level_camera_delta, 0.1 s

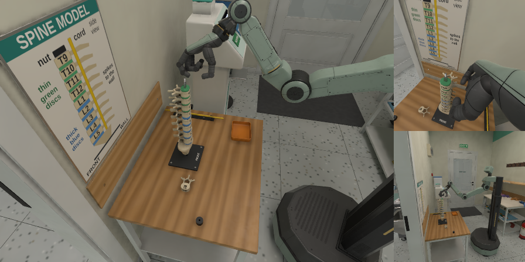R -8 426 699, -9 90 -43, -97 2 24, 25, tips 22 25 129, 22 87 131, 8 52 89, -13 48 79. Base. Camera 825, -1 71 71, 100 1 0

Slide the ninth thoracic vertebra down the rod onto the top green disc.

R537533490504501499502t500498500i500501500m500500500r500500500 B500500500
